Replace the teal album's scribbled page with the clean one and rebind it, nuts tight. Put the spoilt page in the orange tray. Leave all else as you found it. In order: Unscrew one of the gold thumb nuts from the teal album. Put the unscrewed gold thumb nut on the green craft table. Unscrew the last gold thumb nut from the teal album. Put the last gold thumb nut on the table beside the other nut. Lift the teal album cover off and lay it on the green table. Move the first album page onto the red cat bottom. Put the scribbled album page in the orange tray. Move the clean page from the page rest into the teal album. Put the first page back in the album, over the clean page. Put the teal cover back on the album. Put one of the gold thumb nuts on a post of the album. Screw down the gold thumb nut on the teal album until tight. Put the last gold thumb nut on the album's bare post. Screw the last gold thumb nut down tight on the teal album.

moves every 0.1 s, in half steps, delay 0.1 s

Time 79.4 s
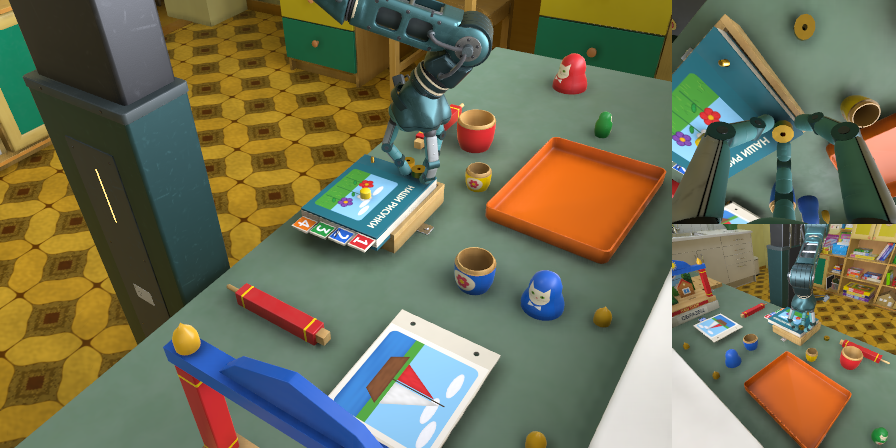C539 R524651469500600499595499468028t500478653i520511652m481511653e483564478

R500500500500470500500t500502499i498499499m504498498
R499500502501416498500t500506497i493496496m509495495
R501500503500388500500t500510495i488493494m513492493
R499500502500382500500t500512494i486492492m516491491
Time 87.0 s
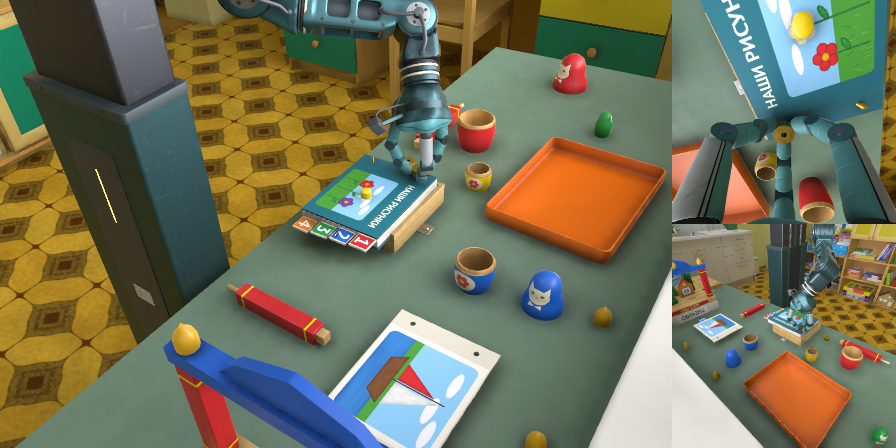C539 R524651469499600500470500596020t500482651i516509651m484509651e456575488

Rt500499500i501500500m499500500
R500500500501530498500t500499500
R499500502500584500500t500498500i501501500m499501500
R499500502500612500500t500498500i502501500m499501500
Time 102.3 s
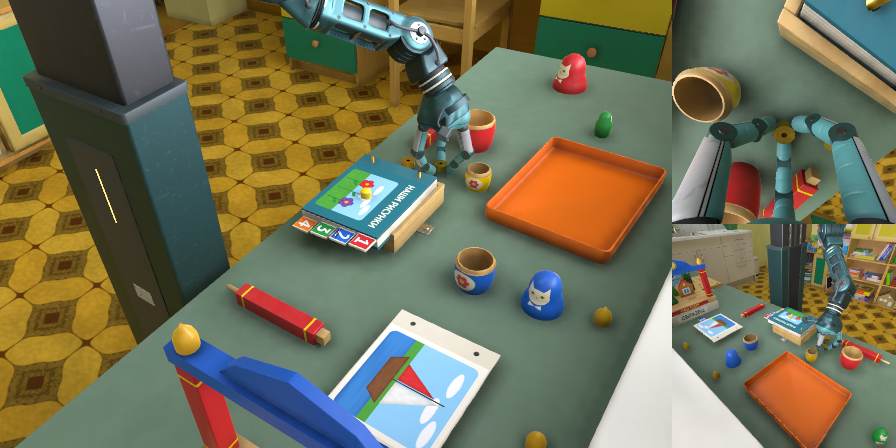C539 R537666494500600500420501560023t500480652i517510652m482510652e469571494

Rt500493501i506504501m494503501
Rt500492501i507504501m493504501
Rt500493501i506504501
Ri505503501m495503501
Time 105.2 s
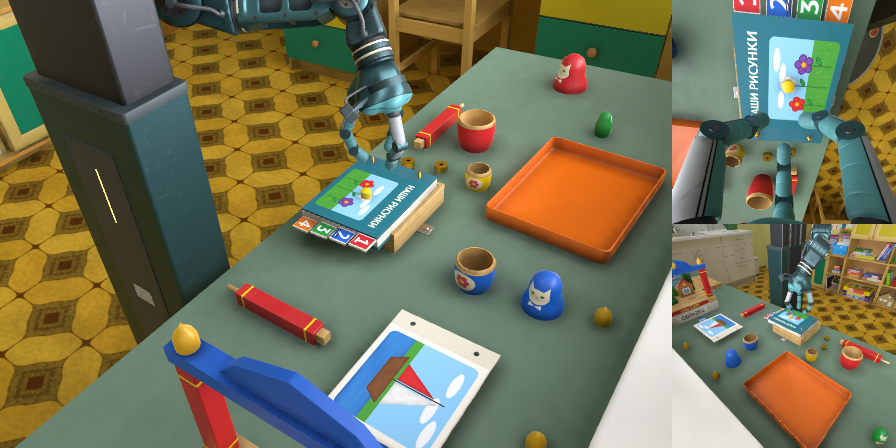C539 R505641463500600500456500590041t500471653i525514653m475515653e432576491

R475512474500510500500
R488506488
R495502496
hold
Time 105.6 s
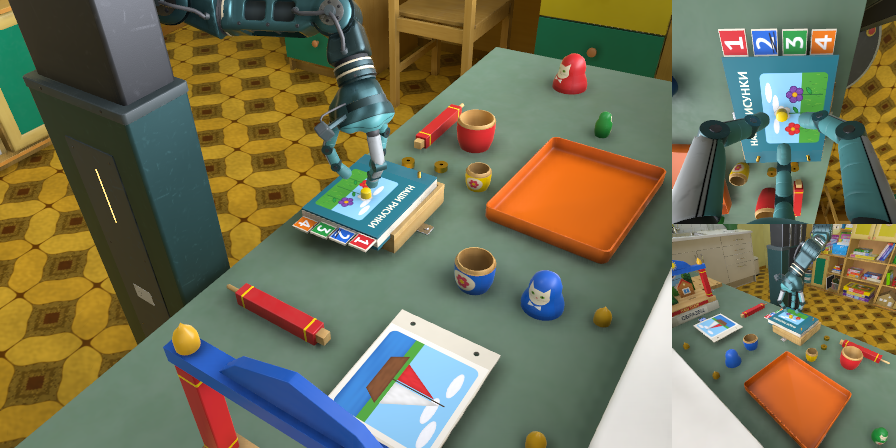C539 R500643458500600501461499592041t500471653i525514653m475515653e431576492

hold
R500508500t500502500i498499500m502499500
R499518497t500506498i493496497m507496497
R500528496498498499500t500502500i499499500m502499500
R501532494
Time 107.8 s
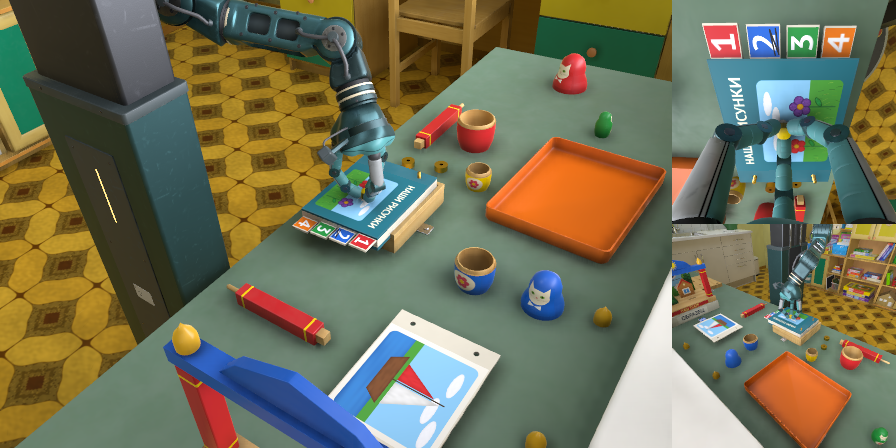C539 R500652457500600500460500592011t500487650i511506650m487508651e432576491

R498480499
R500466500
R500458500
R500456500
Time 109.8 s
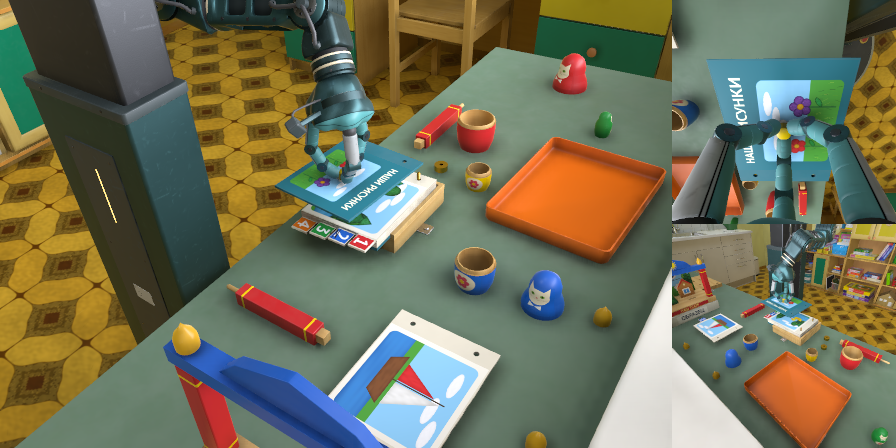C539 R492636448500600500467500595011t500487650i511506650m487507651e428576495

hold
hold
B494500500
B484500500
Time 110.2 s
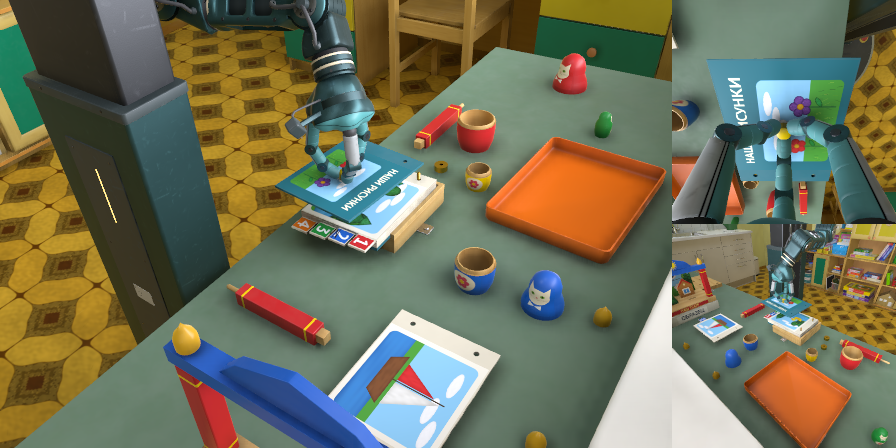C539 R493636448500600500468500595011t500487650i511506650m487507651e428576495

B471500500
B461500500
B451500500
B443500501
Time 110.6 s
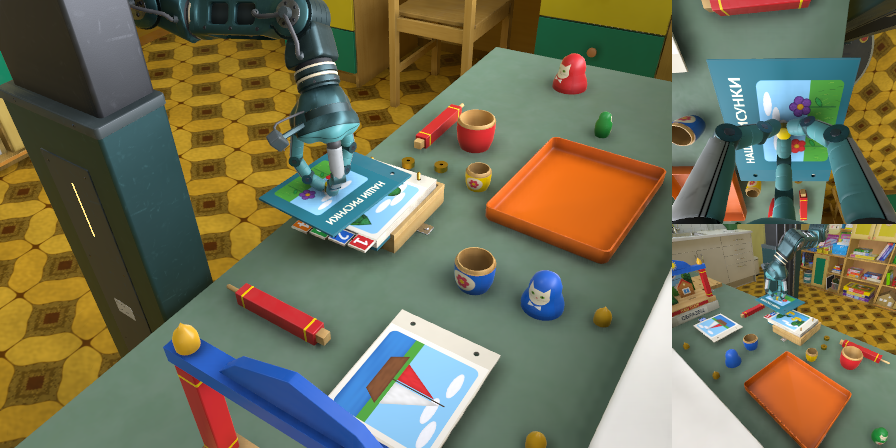C539 R483636436500600500468500595011t500487650i511506650m487507651e419576483

B436500501
B432500501
B431500500
B432500500
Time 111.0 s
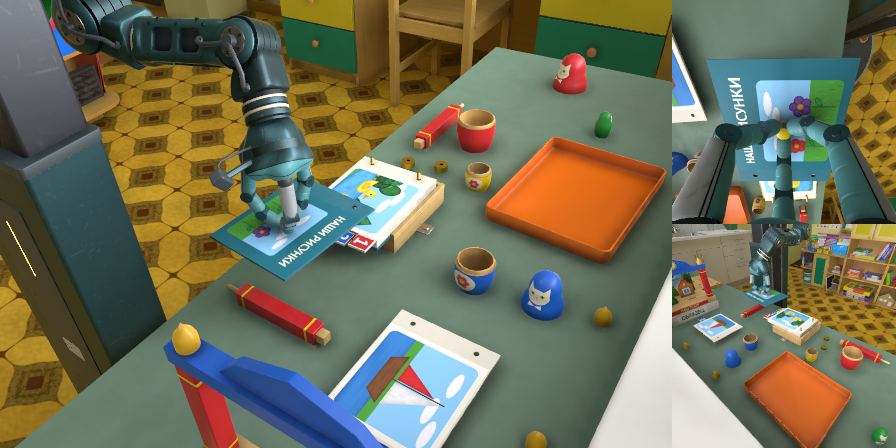C539 R467636414500600500467500595011t500487650i511506650m487507651e403576461

B434500500
Ri475486481m528483478 B439500500
Rm528482478 B446500500
Rm528482478 B455500500
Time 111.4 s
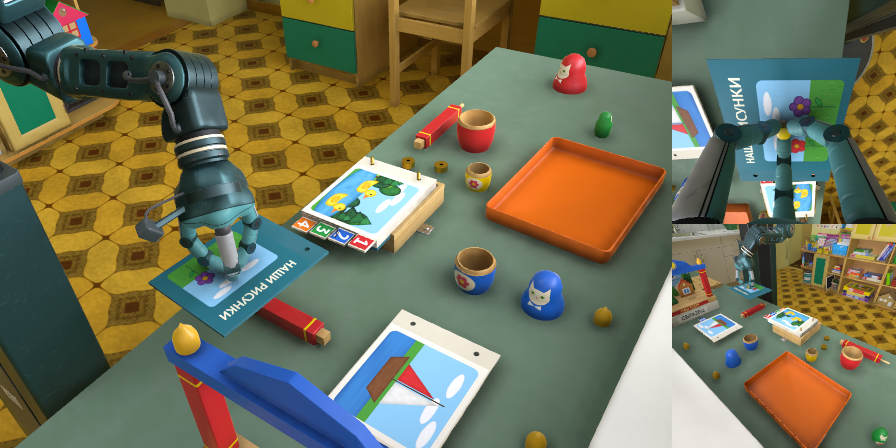C539 R453636395500600500467500595011t500487650i511507650m487507651e391576444

Rm528482478 B465500500
Rm528482478 B476500500
Rm527482478 B488500500
Rm527482478
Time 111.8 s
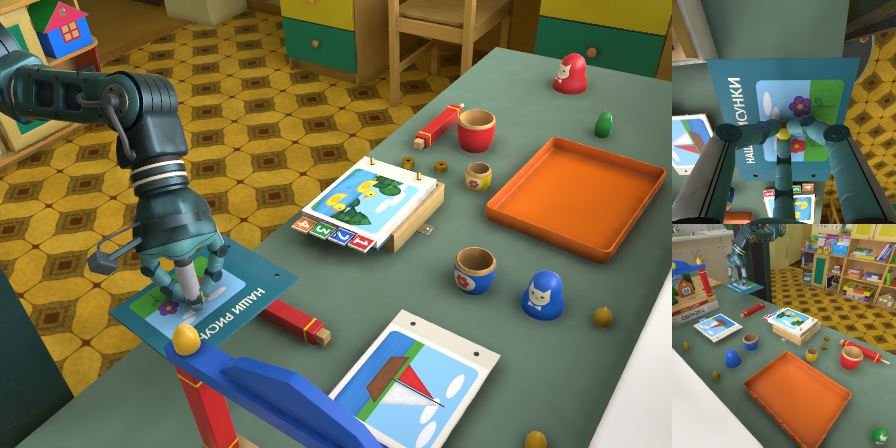C539 R445636384500600500467500595011t500487650i511507650m487507651e381576432

Rm527482478
Rm527482478
Rm527482478
Rm527482478
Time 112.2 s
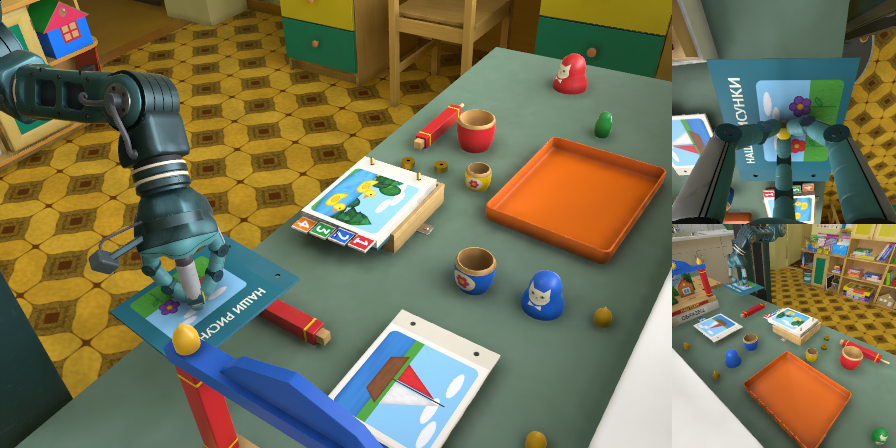C539 R446636385500600500467500595011t500487650i511507650m487507651e381576431

Rm527482478
Rm527482478
Rm527482478
Rm527482478
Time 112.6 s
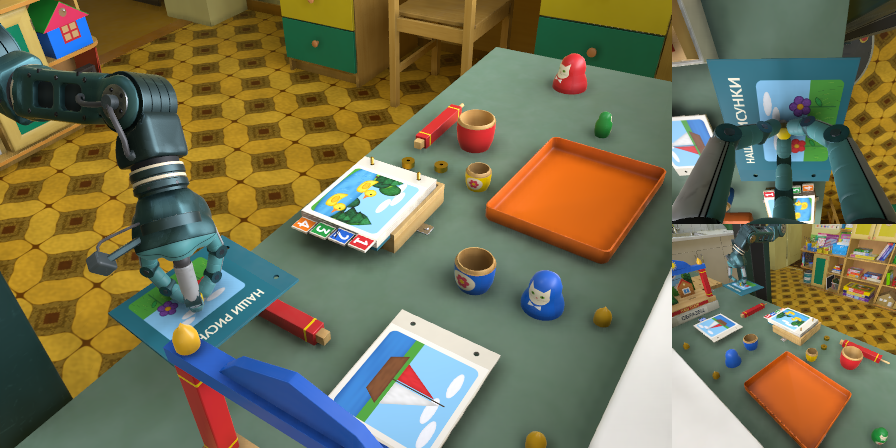C539 R445636384500600500467500595011t500487650i511507650m487507651e381576431

Rm527482478
R497502496m527482478
R493508492m527482478
R486520487500498500500m527482478
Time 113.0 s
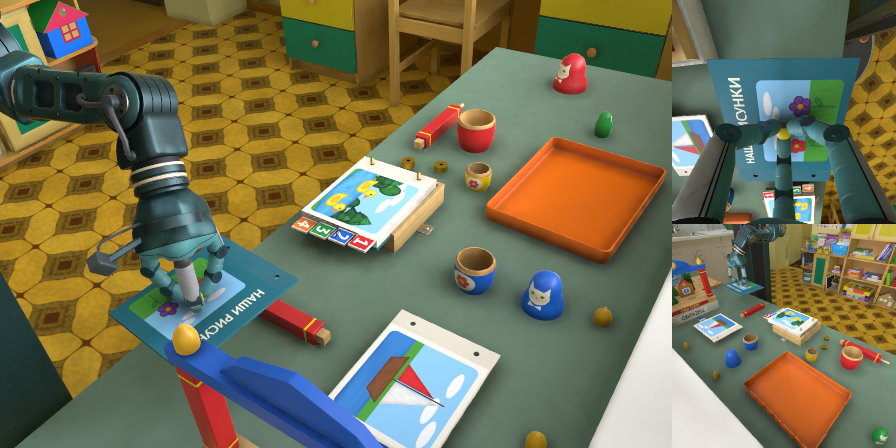C539 R445637384500600500467500595011t500487650i511507650m487507651e381576432

R479538479i475486482m527482478
R474556472500496500500i475486482m527482478
R468572469500496500500i475486482m527482478
R470578470500494500500i475486482m527482478
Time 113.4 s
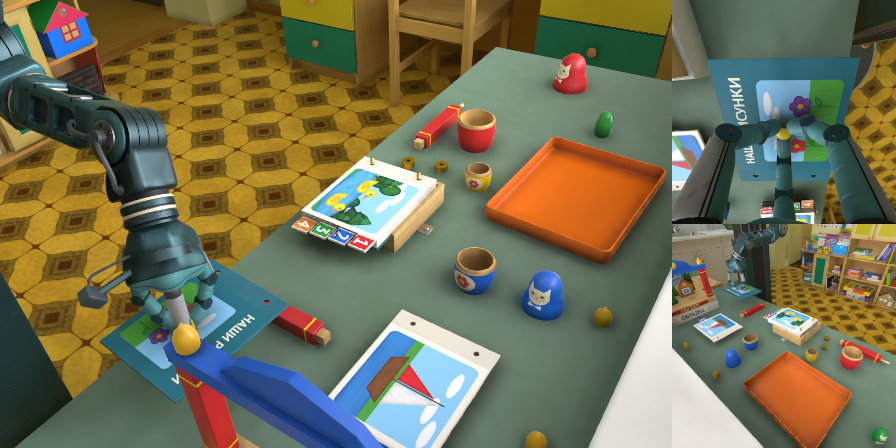C539 R440647379500600500465500594011t500487650i511507650m487507651e382576433

R477574480498494499500i475486482m527482478
R486562489i475486482m527482478
R491546496498496499500i475486482m527482478
R496534498i475486482m527482478
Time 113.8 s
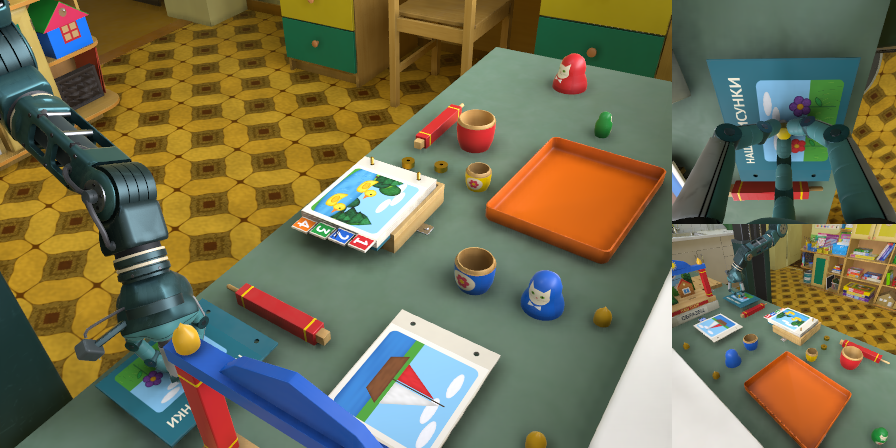C539 R436660375500600500462500593011t500487650i511507650m487507651e384576433

R498524499i475486482m527482478
R500516500i475486482m527482478
R500508500i475486482m527482478
R500506500t500514492i483491489m519487487
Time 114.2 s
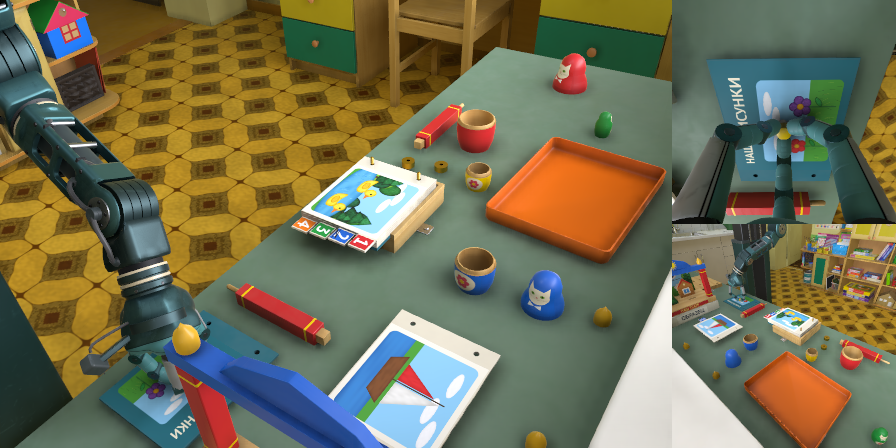C539 R436665375500600500461500592011t500487650i511507650m487507651e386576431

Rt500503499i496498498m505497498
R500500500t500499500i501500500m499500500
Rt500499500m499501500
Rt500499499i501501499m499501499
Rt500498499i501501499m499501499
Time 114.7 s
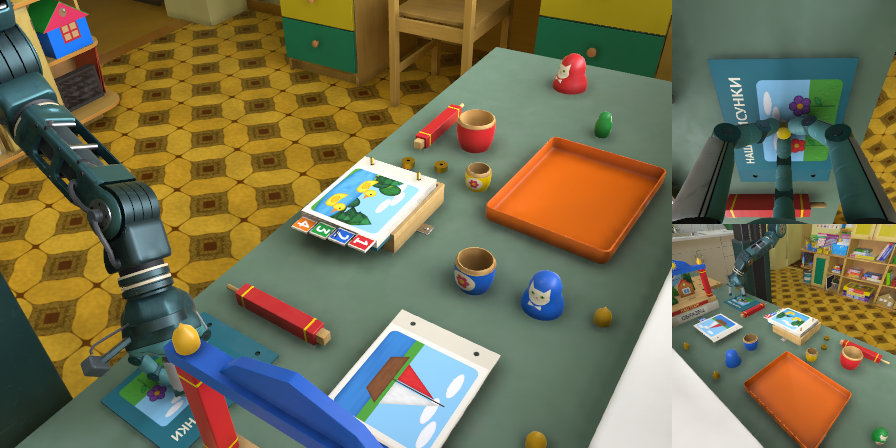C539 R436665375500600500461500592016t500484651i513508651m485509651e386576431

Rt500492500i507504500m494504500
Rt500491501i508505502m493504501
hold
Rt500496501i505503502
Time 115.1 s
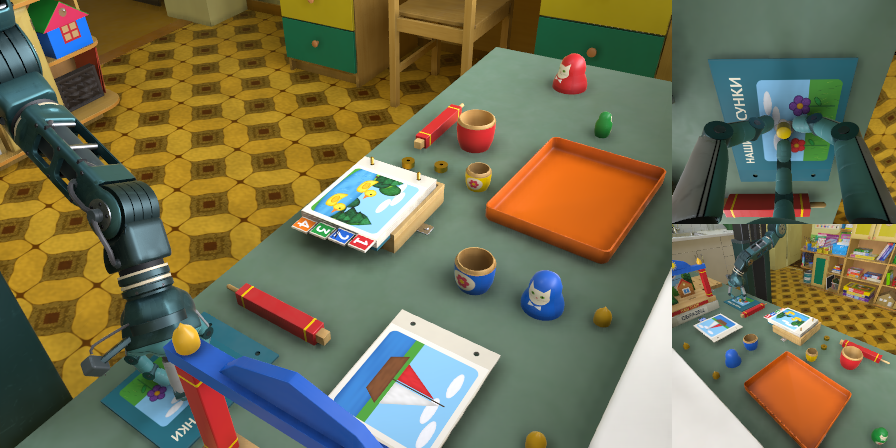C539 R436665375500600500461500592030t500476651i519511651m480512651e386576431

Rt500498501m498501501
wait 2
R500494500
R500488500
R501476503499500497500
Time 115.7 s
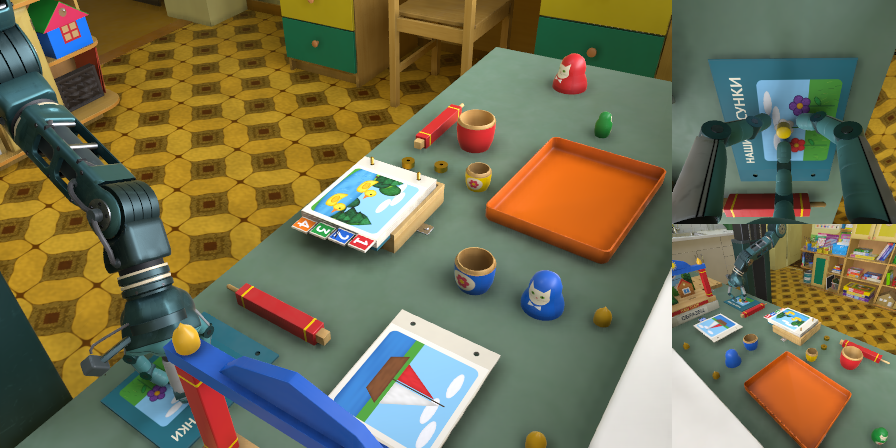C539 R436665375500600500461500592036t500474652i523513652m477513652e386576431

R502462505495500496500t500497500i503502500m497502500
R502444510490500488500t500491500i508504500m492504500
R504430515482500482500t500486500i512507500m488507500
R503422521476500475500t500483500i515509500m485509500
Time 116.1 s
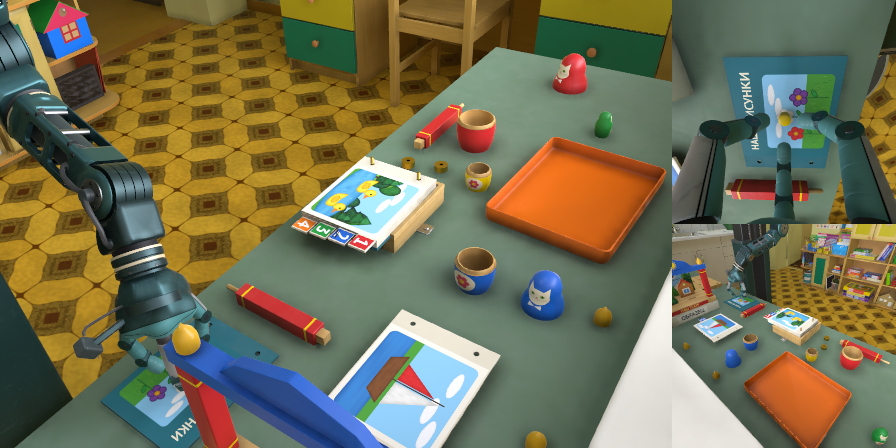C539 R437657376504600496461505592042t500470652i525515652m475515652e382575435

R506418525474500472500t500483500i516509500m484509500
R507424523474500472500t500482500i516509500m484509500
R506436519476498475500t500482500i516509500m483510500
R506456512484498483500t500482500i517510500m483510500
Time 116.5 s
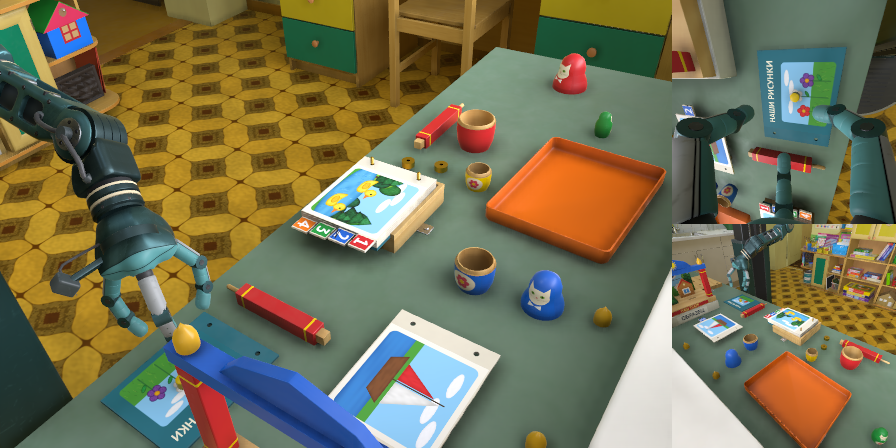C539 R438639381524594477465531589089t500446652i545526653m455526653e363569443

R505472507490498488500t500482500i517510500m483510500
R503486504t500483500i516510499m484509499
Rt500483500i515508499m485508499
hold
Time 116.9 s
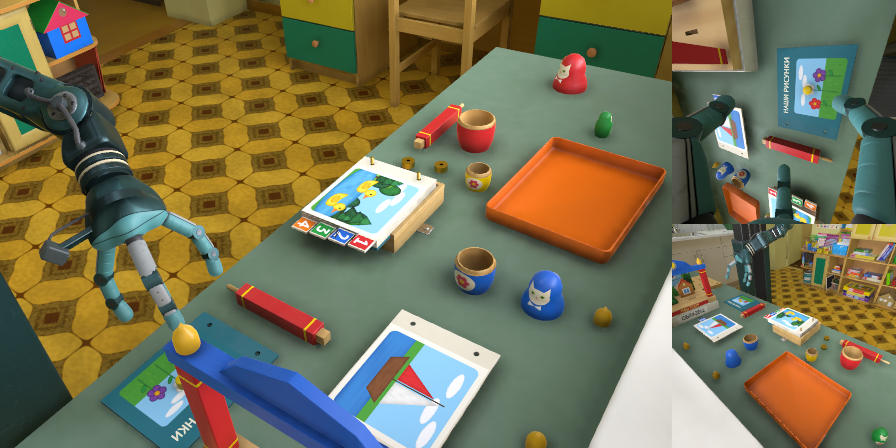C539 R439634382531591471467538586136t500424653i566538653m434538653e359568443

Ri505503500m495503500
Rt500499500
B501500500
B507500500
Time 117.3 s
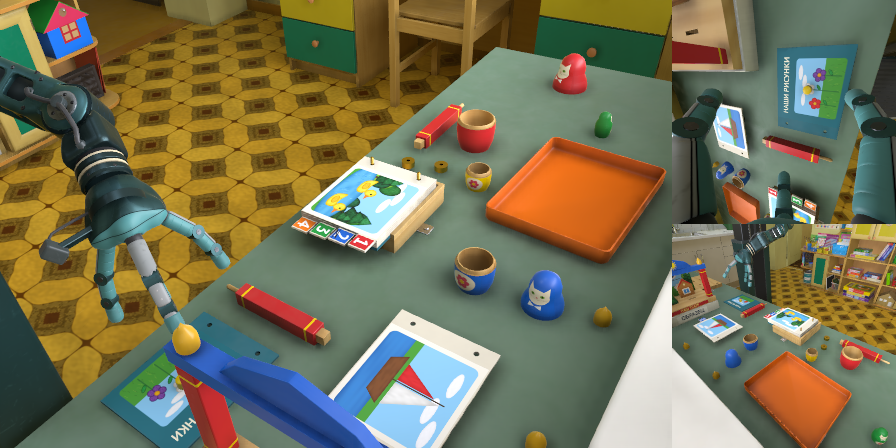C539 R439634382531591471467538586148t500415653i573542652m427542652e360568443

B517500500
B528500500
B538500500
B547500500
